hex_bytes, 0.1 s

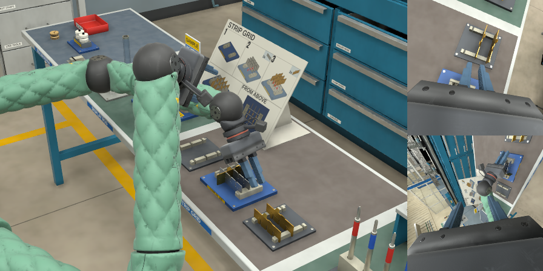R 2 596 1162, 44 55 71, -41 82 -39, 56. L 136 934 1269, 39 80 -46, -77 0 -64, 16. Camera 1026, 0 53 85, 100 0 0

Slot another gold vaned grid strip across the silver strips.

8008008008008008007DA81F7FC8557AD7FA864DA1
